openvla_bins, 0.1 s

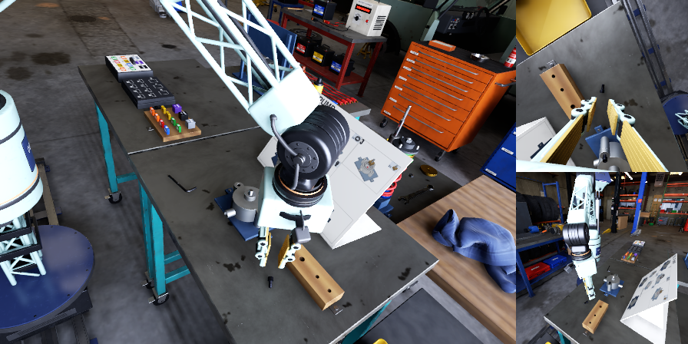R 35 188 700, -14 69 71, -99 -13 -7, 30. Base. Camera 631, 16 -78 -61

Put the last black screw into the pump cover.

129 130 127 124 125 127 45 128 128 128
